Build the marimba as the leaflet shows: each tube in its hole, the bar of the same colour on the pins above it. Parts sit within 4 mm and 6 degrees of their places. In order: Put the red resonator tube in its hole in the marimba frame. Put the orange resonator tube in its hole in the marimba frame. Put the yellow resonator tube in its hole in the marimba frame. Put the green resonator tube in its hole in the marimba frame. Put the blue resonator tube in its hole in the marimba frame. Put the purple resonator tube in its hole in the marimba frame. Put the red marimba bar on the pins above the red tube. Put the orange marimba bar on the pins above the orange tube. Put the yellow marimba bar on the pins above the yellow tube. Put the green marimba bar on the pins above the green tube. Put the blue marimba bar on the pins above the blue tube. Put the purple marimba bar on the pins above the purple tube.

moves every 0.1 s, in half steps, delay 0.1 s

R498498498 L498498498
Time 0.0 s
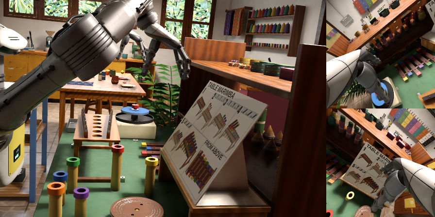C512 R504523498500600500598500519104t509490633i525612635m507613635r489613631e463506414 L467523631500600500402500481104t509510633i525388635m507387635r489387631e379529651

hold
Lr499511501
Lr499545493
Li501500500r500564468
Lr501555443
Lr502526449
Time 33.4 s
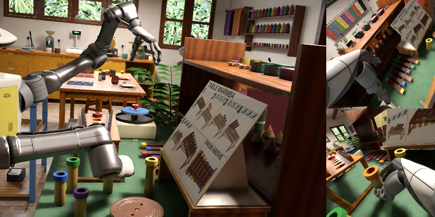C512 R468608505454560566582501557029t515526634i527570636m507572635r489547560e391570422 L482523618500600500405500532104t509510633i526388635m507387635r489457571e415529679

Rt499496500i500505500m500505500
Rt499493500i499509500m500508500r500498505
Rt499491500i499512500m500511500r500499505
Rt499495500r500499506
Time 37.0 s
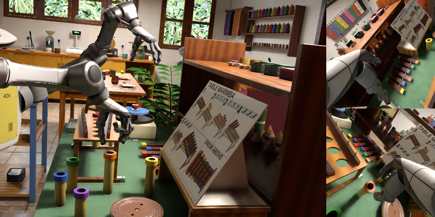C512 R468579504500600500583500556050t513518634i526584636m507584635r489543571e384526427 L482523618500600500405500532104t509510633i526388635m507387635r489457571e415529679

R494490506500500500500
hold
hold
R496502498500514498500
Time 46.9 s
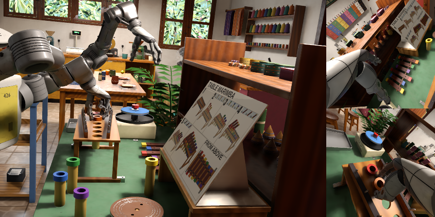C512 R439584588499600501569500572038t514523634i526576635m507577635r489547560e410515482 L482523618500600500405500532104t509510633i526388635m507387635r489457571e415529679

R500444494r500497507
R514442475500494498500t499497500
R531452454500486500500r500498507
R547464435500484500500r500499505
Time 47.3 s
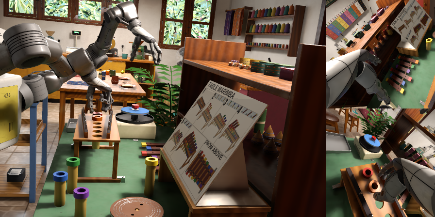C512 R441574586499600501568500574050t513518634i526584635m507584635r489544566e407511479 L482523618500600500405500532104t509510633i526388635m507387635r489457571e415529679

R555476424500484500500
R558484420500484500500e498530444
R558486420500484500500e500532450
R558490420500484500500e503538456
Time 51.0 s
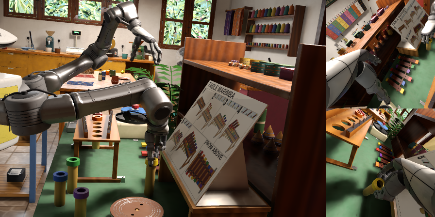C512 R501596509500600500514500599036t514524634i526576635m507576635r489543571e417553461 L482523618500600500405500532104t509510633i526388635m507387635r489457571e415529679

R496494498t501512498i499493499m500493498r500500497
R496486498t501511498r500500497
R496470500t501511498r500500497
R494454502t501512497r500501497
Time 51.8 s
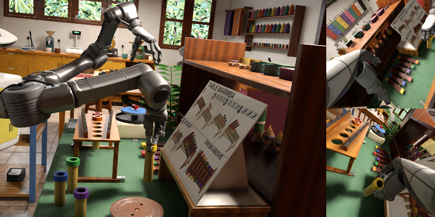C512 R498582512500600500517500599034t514525634i526575636m507576635r489545563e415546460 L482523618500600500405500532104t509510633i526388635m507387635r489457571e415529679

R446426554500512500500t501516497i499493498m500492498r500501499e483454489
R448426554500512500500t501517496i499492498r500501499e482454495
R448426552502510500500t501517496m500491497e484452501
R448426554502510500500t501517496
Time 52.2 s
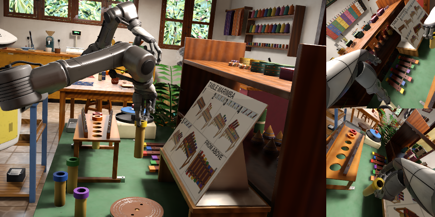C512 R488566524501600499526501597034t514525634i526575635m507575635r489546561e410535456 L482523618500600500405500532104t509510633i526388635m507387635r489457571e415529679

R446428556502512500500t501517496
R444434558502512500500t501517496i499492498
R442438562500512500500t501517496
R439442564500510500500t501517496e484448523
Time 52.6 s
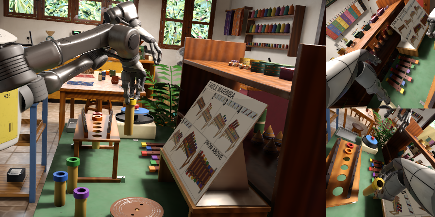C512 R476550537501600499534500594034t514525634i526575635m507575635r489546560e406524457 L482523618500600500405500532104t509510633i526388635m507387635r489457571e415529679

R437452568502510500500t501517496e482450523
R433464569502512500500t501517496e484456523
R431482573500512500500t501517496e486462525
R431498575500512500500t501517496e488466527
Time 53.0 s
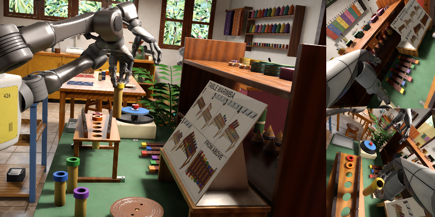C512 R463540552501600499542500591034t514525634i526575635m507575635r489546560e402512461 L482523618500600500405500532104t509510633i526388635m507387635r489457571e415529679

R431516573502512500500t501517496e488470527
R433528569502510500500t501517496e490472527
R444540558502510500500t501517496
R457548543502510500500t501517496
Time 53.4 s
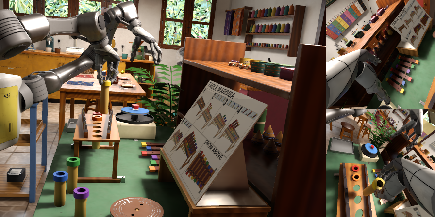C512 R448543568501600499550501587034t514525634i526575635m507575635r489546560e398504467 L482523618500600500405500532104t509510633i526388635m507387635r489457571e415529679

R476544522t501517496
R490532505t501517496
R496520498500500500500t501514497i499493499m499493498
R498510498t501512498i499495499m499494499
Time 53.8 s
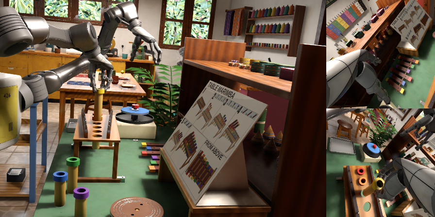C512 R442553575501600499554500584034t514525634i526575635m507575635r489546560e399503469 L482523618500600500405500532104t509510633i526388635m507387635r489457571e415529679

Rt501512498
Rt501512498m500494498
Rt501512498
Rt501512498
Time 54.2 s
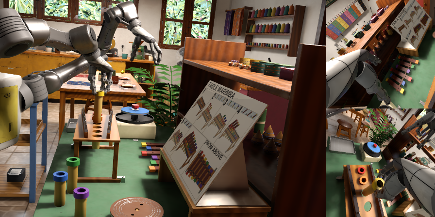C512 R442554575501600499554500584034t514525634i526575635m506575636r489546560e399504469 L482523618500600500405500532104t509510633i526388635m507387635r489457571e415529679

Rt501512497
R496500498502500498500t501512497
R494504496504500496500t501512497
R494508496t501512497
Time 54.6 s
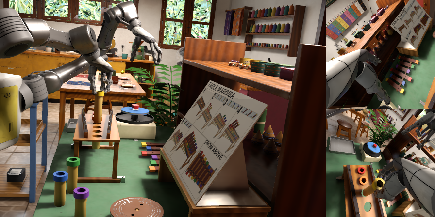C512 R442554575501600500554500584034t514525634i526575635m507575635r489546560e399504469 L482523618500600500405500532104t509510633i526388635m507387635r489457571e415529679

R496510498t501512498
R498510500t501512498
R498508500t501512498
Rt501512497
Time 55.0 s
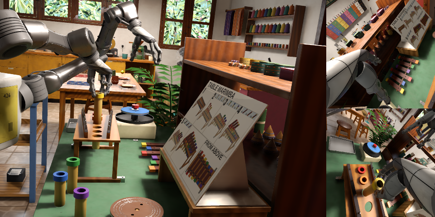C512 R442557574502600501554498584034t514525634i526575635m507575635r489546560e399505468 L482523618500600500405500532104t509510633i526388635m507387635r489457571e415529679

Rt501512497
Rt501512497
Rt501512498
R498502498t501512498
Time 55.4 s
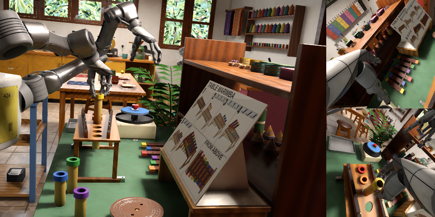C512 R442557574502600501554498584034t514525634i526575635m507575635r489546560e399505468 L482523618500600500405500532104t509510633i526388635m507387635r489457571e415529679

R498520498t501512498e504504502
R496540500t501512498
R496558500t501512498
R498572498502502502500t501512497
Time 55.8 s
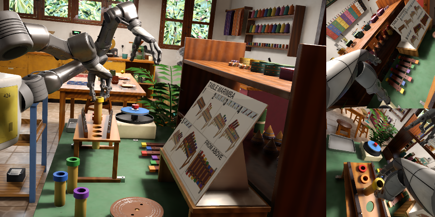C512 R442562574502600501554498584034t514525634i526575635m507575635r489546560e400506468 L482523618500600500405500532104t509510633i526388635m507387635r489457571e415529679

R498576498t501512497
R496570498t500512497e522532502
R496552500t500512498e516524503
R496534500t500512498e512520503
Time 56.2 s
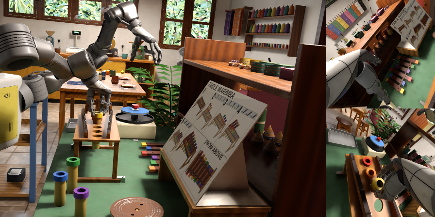C512 R442578574501600501555498584034t514525634i526575635m507575635r489546560e405513467 L482523618500600500405500532104t509510633i526388635m507387635r489457571e415529679

R496516500t500512498
R498504498t500512498
Rt500512497
Rt500512497
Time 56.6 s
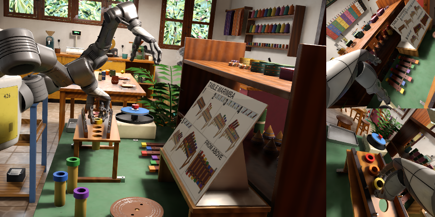C512 R442583575501600502555498584034t514525634i526575635m507575635r489546560e406515467 L482523618500600500405500532104t509510633i526388635m507387635r489457571e415529679

Rt500509498i499496499m500496499
R498500498t500503500i500499500m500499500
R498502498t500499500i500501500m500501500
hold
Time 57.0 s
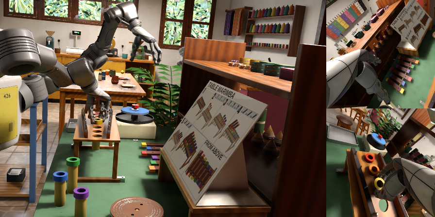C512 R442583574501600502555498584035t514524634i525575635m507576635r489546560e406515467 L482523618500600500405500532104t509510633i526388635m507387635r489457571e415529679

Rt500499500i500501500m500501500
R496494500i500501500m500501500
R496486500t500497500i500503500m500503500
R498464498t499494500i500507500m500507500r500499503
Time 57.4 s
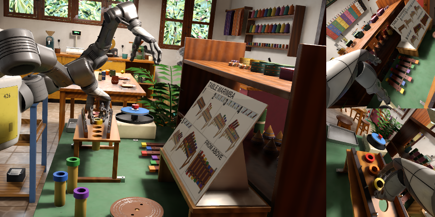C512 R442583574501600502555498584039t514522634i526577636m507577636r489546560e406515467 L482523618500600500405500532104t509510633i526388635m507387635r489457571e415529679

R496446494t499495500m500506500r500498506
R494442470500498500500r501497507
R492450437500496500500r500498507
R492464411500496500500r500499505e463496429
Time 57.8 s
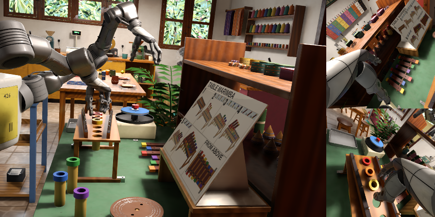C512 R442572570501600502554498584050t513518634i526583636m507584636r489543566e402511464 L482523618500600500405500532104t509510633i526388635m507387635r489457571e415529679

R491476399500496502500e457502421
R491484395498496502500t500501500r500500502
R491488395
R489492395498496502500
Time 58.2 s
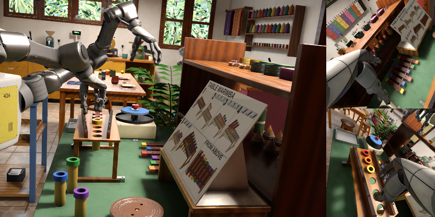C512 R441567548501600502552498586050t513518634i526584636m507584636r489543571e393512446 L482523618500600500405500532104t509510633i526388635m507387635r489457571e415529679

R489494393e449526426
R491498393498496502500e445524432
R491502393e444528438
R491510395500496502500e446534442
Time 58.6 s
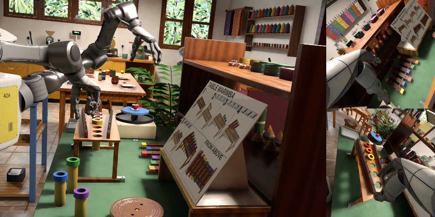C512 R439567525501600501549498587050t513518634i526584636m507584636r489543571e380517429 L482523618500600500405500532104t509510633i526388635m507387635r489457571e415529679

R491524399498496502500
R494552417498496502500
R494576439498496502500
R496586466
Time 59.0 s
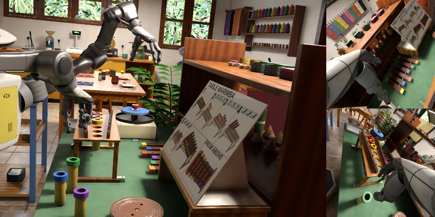C512 R438575505500600501547499588050t513518634i526584636m507584636r489543571e369525417 L482523618500600500405500532104t509510633i526388635m507387635r489457571e415529679

R497582484498498500500e505532488
R496562496500498500500
R496538500
R496520500
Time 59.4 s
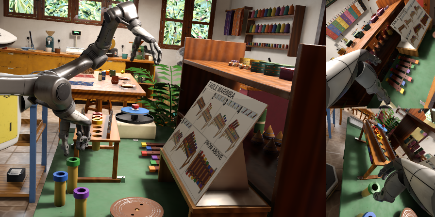C512 R438591502500600501546499589050t513518634i526584636m507584636r489543571e369533414 L482523618500600500405500532104t509510633i526388635m507387635r489457571e415529679

R498510498
hold
R498500500
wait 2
R498516500498500500500t500502500i500498500m500498500
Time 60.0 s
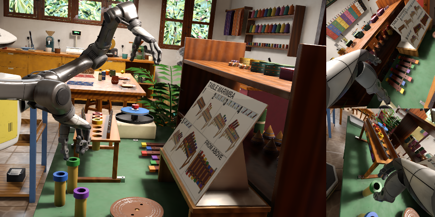C512 R438593502500600501546499589050t513518634i526584636m507584636r489543571e369534413 L482523618500600500405500532104t509510633i526388635m507387635r489457571e415529679

R498530500t501505500i500495500m500495500
R498526500i500495500m500495500
R498516498t501505500i500494500m500495500
R496508498t501504500i500494500m500495500
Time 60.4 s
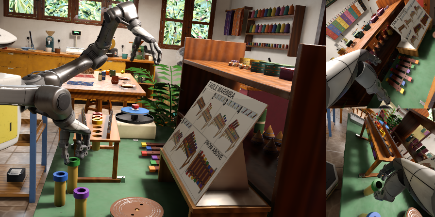C512 R438598502500600500546500589042t514522634i526579636m507580636r489543571e370536413 L482523618500600500405500532104t509510633i526388635m507387635r489457571e415529679

Rt501504500i500494500m500495500
R498498500t500499500i500494500m500494500
Rt500504499i500498499m500498499
Rt501512497i499496498m500497498r500501498
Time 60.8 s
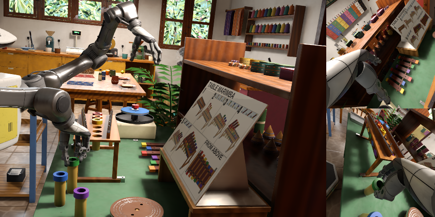C512 R438599502500600500546500589035t514523634i526574636m507575636r489543571e370537413 L482523618500600500405500532104t509510633i526388635m507387635r489457571e415529679

Rt502520495i499495498m500495497r500500497
Rt502519496i499493498m500494498r500500497
Rt501516497i499491498m500493498r500500497
R498494500t501515497r500500497
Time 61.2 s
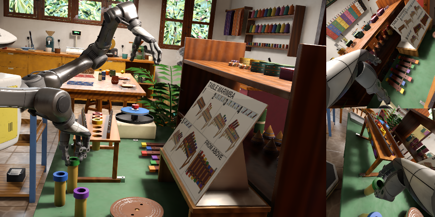C512 R438599502500600500546500589033t515526633i526575635m507575635r489543569e371537413 L482523618500600500405500532104t509510633i526388635m507387635r489457571e415529679

R498486500t501515497m500492498r500500497
R498472498t501516496r500501497
R498456500t501516496r500501497
R498434506t501516496r500501497e497466512
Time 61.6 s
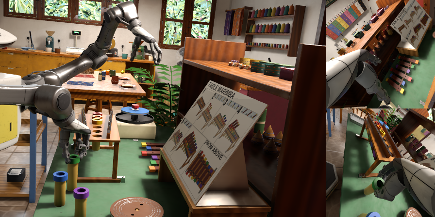C512 R438596502500600500546500589033t515526634i526575635m507575635r489544565e370536413 L482523618500600500405500532104t509510633i526388635m507387635r489457571e415529679

R499416514t501516496r500501497e501458518
R500406522t501516496e507458521
R502400526t501516496r500501498e512458525
R502400528t501516496r500502499e514460527
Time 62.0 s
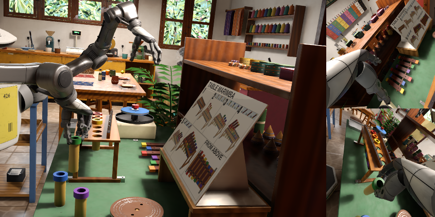C512 R438579505500600500546500589033t515526634i526575635m507575635r489545561e369527416 L482523618500600500405500532104t509510633i526388635m507387635r489457571e415529679

R502400528t501516496e514460531
R502400530t501516496e516460533
R502402534t501516496e519460537
R503410546t501516496e527460544
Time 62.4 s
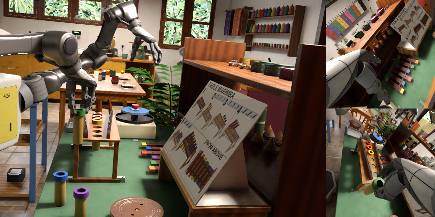C512 R439557511500600500546500589033t515526634i526575635m507575635r489547560e372518423 L482523618500600500405500532104t509510633i526388635m507387635r489457571e415529679

R506426561t501516496e535462551
R508456579t501516496e542468557
R510490593500500498500t501516496e548476562
R511512599t501516496e550482564
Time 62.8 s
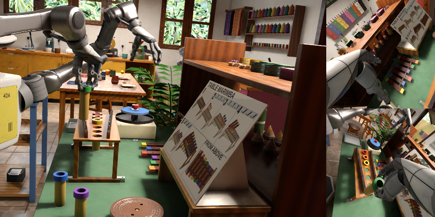C512 R441542525499600500546501589033t515526634i526575635m507575635r489547560e379509434 L482523618500600500405500532104t509510633i526388635m507387635r489457571e415529679

R509520597t501516496e550486566
R507526595t501516496e547490567
R508528593t501516496e545494569
R508536581t501516496e540500559
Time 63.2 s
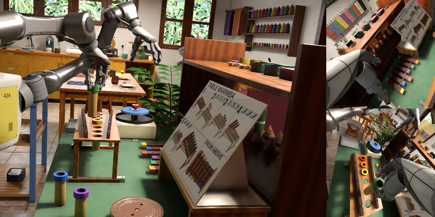C512 R443546547499600499545501589033t515526634i526575635m507575635r489547560e389505449 L482523618500600500405500532104t509510633i526388635m507387635r489457571e415529679

R506542561t501516496e533506544
R500542532t501516496e521510521
R497534508t501516496e512512505
R496522496t501516496
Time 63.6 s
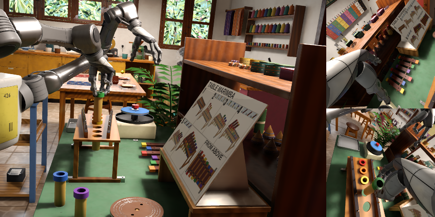C512 R445554561500600499545501589033t515526634i526575635m507575635r489547560e395505459 L482523618500600500405500532104t509510633i526388635m507387635r489457571e415529679

R496510496t501516496
Rt501516496
R498500500t501516496
Rt501516496
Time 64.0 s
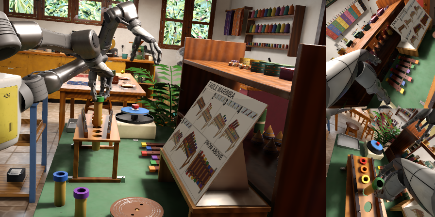C512 R445558561500600500545500589033t515526634i526575635m507575635r489547560e396506458 L482523618500600500405500532104t509510633i526388635m507387635r489457571e415529679

Rt501516496
R496500498t501516496
R496502498t501516496
R498506498500498500500t501516496
R498510498t501516496
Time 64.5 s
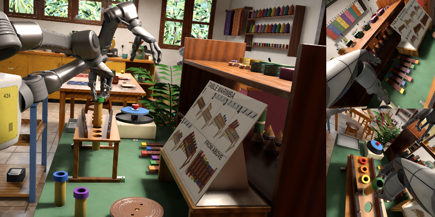C512 R445558561500600500545500589033t515526634i526575635m507575635r489547560e396507458 L482523618500600500405500532104t509510633i526388635m507387635r489457571e415529679

R498512498t501516496
R496510498t501516496
R496508500t501516496
Rt501516496
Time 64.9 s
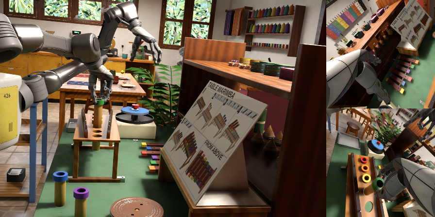C512 R445561561500600500545500589033t515526634i526575635m507575635r489547560e397508458 L482523618500600500405500532104t509510633i526388635m507387635r489457571e415529679

Rt501516496
Rt500516496
Rt500516496
R496502498t500516496
R496526498t500516496
R498552498t500516496m500493497e512514501
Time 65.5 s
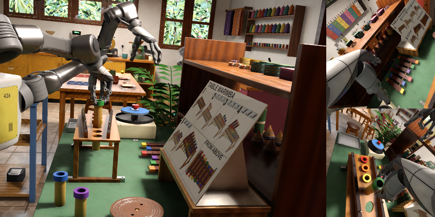C512 R445562561500600500545500589033t515526634i526575635m507575635r489547560e397508458 L482523618500600500405500532104t509510633i526388635m507387635r489457571e415529679

R498574498t500516496
R498584498500502500500t500516496
R496570498t500516496
R496548500t500516496
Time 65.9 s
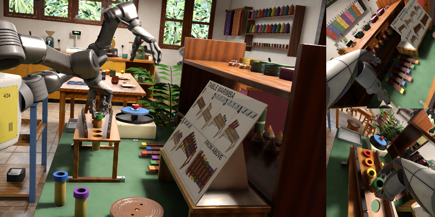C512 R445577561500600499545501589033t515526634i526575635m507575635r489547560e400513457 L482523618500600500405500532104t509510633i526388635m507387635r489457571e415529679

R496522500t500516496
Rt500516496
Rt500516496
Rt500516496m500493498
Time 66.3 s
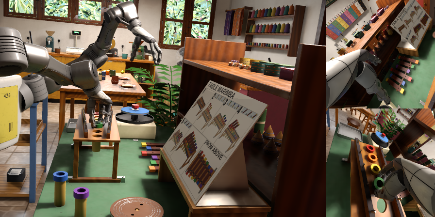C512 R445584561500600500545501589033t515526634i526575635m507575635r489547560e402515457 L482523618500600500405500532104t509510633i526388635m507387635r489457571e415529679

R498500498t500512498i499493499m500495499
R498502498t500504500i499498500m500498500
R498502500t500499500i500501500m500500499
R498502500m500501500
hold
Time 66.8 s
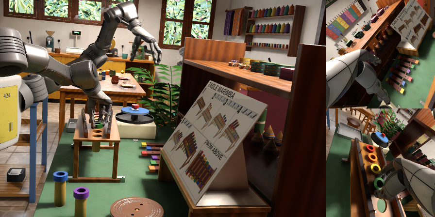C512 R445584561500600500545500589035t514524634i526575635m507575635r489547560e402516457 L482523618500600500405500532104t509510633i526388635m507387635r489457571e415529679

R498496498t500500499i500502500m500501500
R496488498t500498500i500505500m500504500e496492504
R496466500t499494500i500508500m500508500r500499503e490482505
R496446496m500507500r500497507
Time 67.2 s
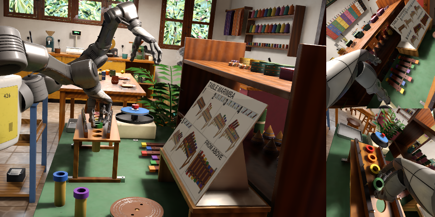C512 R445582560500600500546501589039t514523634i526578635m507578635r489547560e401515457 L482523618500600500405500532104t509510633i526388635m507387635r489457571e415529679

R492442467500498500500r500497507
R489450435t500499500i499501500m500501500r500498507
R486462411500498500500
R483474397500496500500r500500503e451512422
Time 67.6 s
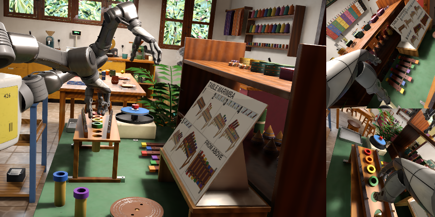C512 R444571551500600500545500589050t513518634i526584635m507584635r489544569e396512451 L482523618500600500405500532104t509510633i526388635m507387635r489457571e415529679

R481484394e447516424
R481488394r500500501e445522426
R483496393498496502500e447528430
R484506391e444532434
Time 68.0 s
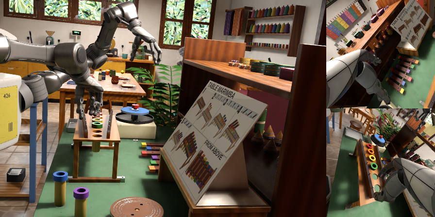C512 R441567528501600500543499590050t513518634i525584635m507584635r489544571e383515433 L482523618500600500405500532104t509510633i526388635m507387635r489457571e415529679

R483522395500496502500e444538438
R483534399e446540444
R485544401498498502500e449540450
R485552405498496500500e449540454
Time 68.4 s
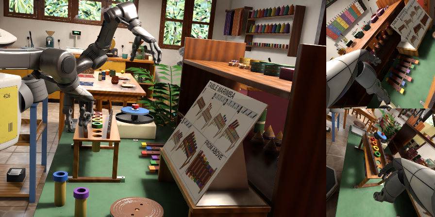C512 R438573505501600501541499591050t513518634i525584635m507584635r489544571e370523419 L482523618500600500405500532104t509510633i526388635m507387635r489457571e415529679

R484556409
R484556413500498502500
R487558425500498502500
R492560443498498500500
